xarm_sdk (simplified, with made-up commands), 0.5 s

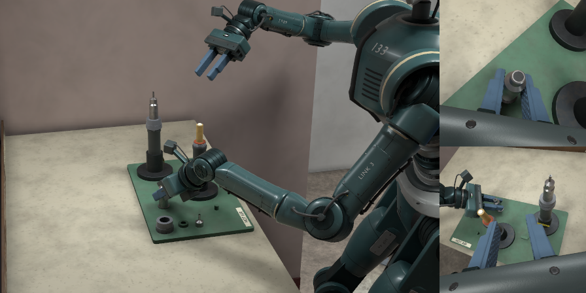R 502 -183 287, 56 56 -61, 71 -70 -1, 34. L 598 13 44, 57 -52 -64, -67 -74 0, 21. Base. Camera 446 1577 895, 1 -91 -42, -100 -2 2
right.set_servo_cartesian([501.7, -182.6, 287.2, -179.5, -52.3, 44.8])
right.set_gripper_position(266)
left.set_servo_cartesian([598.1, 13.3, 44.0, -179.9, -50.2, -42.3])
left.set_gripper_position(166)
base.move(0.0, 0.0, 0.0)

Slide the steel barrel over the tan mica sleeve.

right.set_servo_cartesian([501.9, -182.7, 287.0, -179.5, -52.3, 44.8])
left.set_servo_cartesian([597.8, 12.5, 71.0, -179.8, -50.2, -43.0])
left.set_gripper_position(128)
